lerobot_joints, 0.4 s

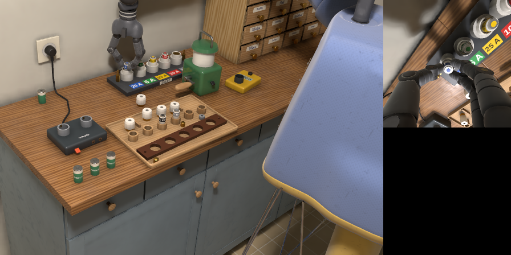R joints 116 17 -124 92 -63 24 -40, 831 -50 946, 0 1 -100, -92 -40 -1, 12, tips 0 -19 176, 15 16 178, -15 16 178. Torso joints 628. Camera -201 1221 1817, 41 -71 -57, -83 -55 9
{"j1.pos": 116.3, "j2.pos": 17.1, "j3.pos": -123.9, "j4.pos": 92.0, "j5.pos": -63.1, "j6.pos": 23.8, "j7.pos": -40.2, "grip.pos": 8, "thumb_x.pos": 0.0, "thumb_y.pos": -18.9, "thumb_z.pos": 176.3, "index_x.pos": 15.2, "index_y.pos": 16.3, "index_z.pos": 178.0, "middle_x.pos": -15.2, "middle_y.pos": 15.7, "middle_z.pos": 177.8, "t1.pos": 628.5}

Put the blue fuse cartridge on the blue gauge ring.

{"j1.pos": 116.3, "j2.pos": 17.1, "j3.pos": -123.9, "j4.pos": 92.0, "j5.pos": -63.1, "j6.pos": 23.8, "j7.pos": -40.2, "grip.pos": 22, "thumb_x.pos": 0.0, "thumb_y.pos": -31.7, "thumb_z.pos": 176.3, "index_x.pos": 15.2, "index_y.pos": 30.3, "index_z.pos": 178.0, "middle_x.pos": -15.2, "middle_y.pos": 30.3, "middle_z.pos": 177.8, "t1.pos": 628.5}
